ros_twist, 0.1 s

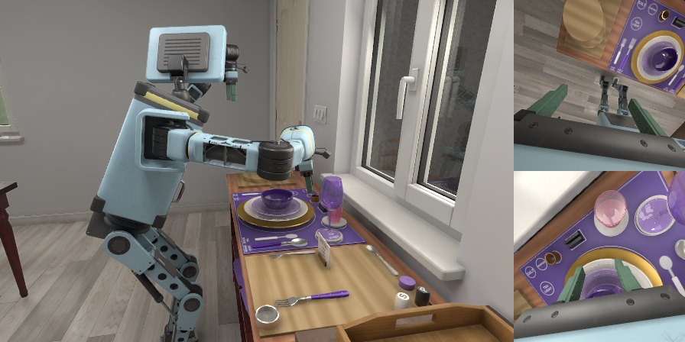R 575 -193 141, 22 3 -97, -46 -88 -13, 54. L 355 246 470, 0 0 -100, 0 -100 0, 110. Base. Camera 79 -1151 524, 27 92 -29, 96 -28 -1

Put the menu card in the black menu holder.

right_twist: {linear: {x: -0.146, y: -0.118, z: 0.067}, angular: {x: 0.26, y: 0.10, z: -0.66}}
right_gripper: {position: 0.050}
left_twist: {linear: {x: 0.000, y: 0.000, z: 0.000}, angular: {x: 0.00, y: 0.00, z: 0.00}}
left_gripper: {position: 0.110}
cmd_vel: {linear: {x: 0.000, y: 0.000}, angular: {z: 0.00}}
